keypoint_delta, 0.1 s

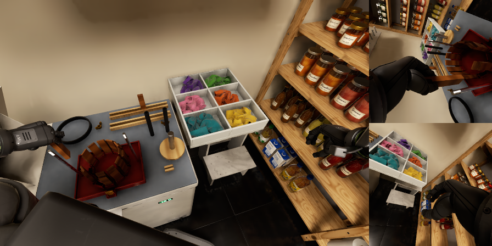R 367 418 233, -1 100 0, 13 1 99, 26, tips 13 20 105, 19 59 105, 5 59 105, -8 34 56, -18 32 50. L -394 431 264, -26 85 47, -88 -1 -47, 9, tips 13 -26 105, 21 -47 106, 6 -48 105, -9 -36 47, -18 -35 43. Base. Head 17 52. Camera 720, 0 79 61, 100 0 0

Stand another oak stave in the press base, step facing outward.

R500500500500500496501500505t500500500i500500500m500499500r500500500l500500500 L498566492519497517504496505t503485496i497510496m499505498r500501500l501501501 B500500500 E499500
